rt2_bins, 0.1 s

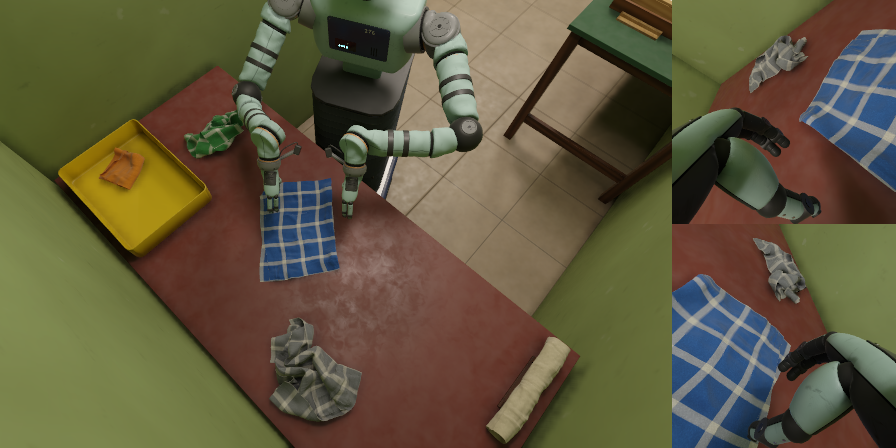R 596 -94 126, -1 -1 -100, 97 25 -1, 56, tips 12 5 104, 17 73 106, 3 73 105. L 546 113 126, 0 0 -100, -97 -24 0, 55, tips 13 -5 105, 18 -73 105, 3 -73 105. Base. Camera 1063 234 1178, -39 -12 -91, -31 95 1

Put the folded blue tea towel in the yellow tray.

0 139 125 118 128 128 140 78 128 128 128 128 128 128 128 128 128 134 116 117 128 128 139 79 128 128 128 128 128 128 128 128 128 128 128 128
